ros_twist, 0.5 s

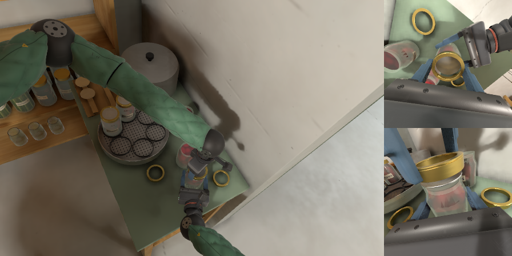R 768 -89 881, 82 55 -17, 56 -83 0, 77. L 761 -95 960, 0 0 -100, -100 7 0, 71. Base. Camera 374 -191 1811, 51 22 -83, 61 -78 16

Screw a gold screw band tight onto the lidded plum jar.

right_twist: {linear: {x: 0.000, y: 0.000, z: 0.000}, angular: {x: 0.00, y: 0.00, z: 0.00}}
right_gripper: {position: 0.067}
left_twist: {linear: {x: -0.002, y: 0.001, z: -0.034}, angular: {x: 0.00, y: 0.00, z: -0.31}}
left_gripper: {position: 0.061}
cmd_vel: {linear: {x: 0.000, y: 0.000}, angular: {z: 0.000}}
